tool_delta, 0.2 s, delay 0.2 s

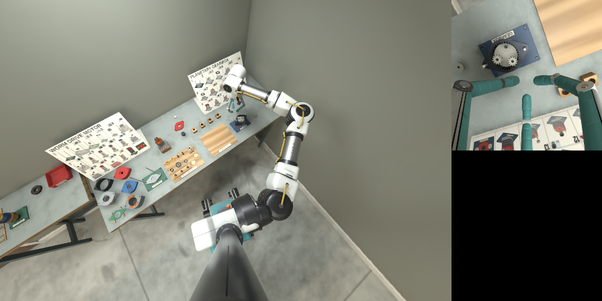R 46 870 632, -1 100 0, -96 -1 29, 26, tips 0 -20 200, 17 9 200, -17 10 200. Base. Camera 1012, -1 93 36, 100 1 0

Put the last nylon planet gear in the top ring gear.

R504509499501500500500i500500500m500500500 B557584612
